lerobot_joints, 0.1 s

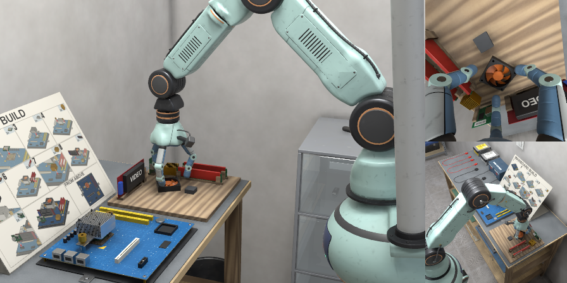R joints 8 32 99 1 41 -37, 498 -74 49, 1 0 -100, 88 47 0, 76, tips 0 -46 147, 40 23 147, -40 23 147. Torso joints 283. Base. Camera 3 1193 605, 27 -91 -32, -96 -28 0
{"j1.pos": 8.1, "j2.pos": 32.1, "j3.pos": 99.0, "j4.pos": 1.2, "j5.pos": 41.2, "j6.pos": -36.9, "grip.pos": 53, "thumb_x.pos": 0.0, "thumb_y.pos": -45.9, "thumb_z.pos": 147.0, "index_x.pos": 39.7, "index_y.pos": 23.0, "index_z.pos": 146.6, "middle_x.pos": -40.0, "middle_y.pos": 23.1, "middle_z.pos": 146.6, "t1.pos": 282.8, "forward.pos": 0.0, "left.pos": 0.0, "turn_left.pos": 0.0}

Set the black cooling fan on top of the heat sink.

{"j1.pos": 8.0, "j2.pos": 32.8, "j3.pos": 98.9, "j4.pos": 1.2, "j5.pos": 40.6, "j6.pos": -36.8, "grip.pos": 53, "thumb_x.pos": 0.0, "thumb_y.pos": -46.0, "thumb_z.pos": 146.9, "index_x.pos": 39.5, "index_y.pos": 23.5, "index_z.pos": 146.5, "middle_x.pos": -40.1, "middle_y.pos": 23.2, "middle_z.pos": 146.5, "t1.pos": 282.8, "forward.pos": 0.0, "left.pos": 0.0, "turn_left.pos": 0.0}
